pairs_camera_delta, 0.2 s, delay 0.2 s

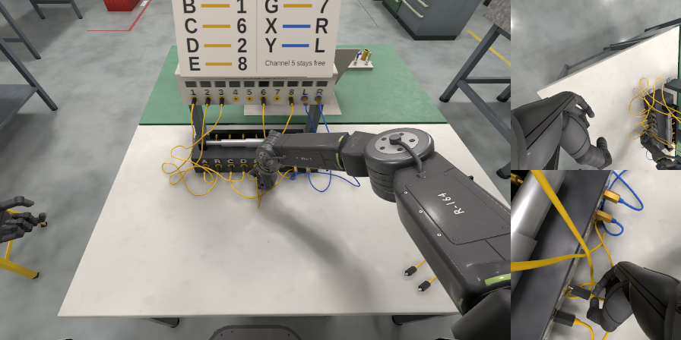R -1 25 785, -66 17 73, 66 59 46, 0, tips 13 30 91, 16 44 92, 6 38 52, -9 36 47, -18 35 43. L -438 80 488, 92 -19 35, 17 -59 -79, 23, tips 14 -15 91, 14 -64 92, 6 -37 62, -8 -34 55, -18 -33 50. Base. Head 0 53. Camera 675, 0 -61 -80

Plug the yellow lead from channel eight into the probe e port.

R: position x=+0 y=-4 z=+3 rotation rx=+0.1 ry=+0.0 rz=+0.0 thumb thumb_x=+3 thumb_y=+10 thumb_z=-4 index index_x=+2 index_y=-9 index_z=-5 ring ring_x=+0 ring_y=+0 ring_z=+0 little little_x=+1 little_y=-1 little_z=+1 | L: position x=+0 y=+0 z=+0 grip=+1 thumb thumb_x=+0 thumb_y=+1 thumb_z=+1 index index_x=+0 index_y=+0 index_z=+0 middle middle_x=+0 middle_y=+0 middle_z=+0 ring ring_x=+0 ring_y=+0 ring_z=-1 little little_x=+0 little_y=+0 little_z=+0 | base forward=+0 left=+0 turn_left=+0.0
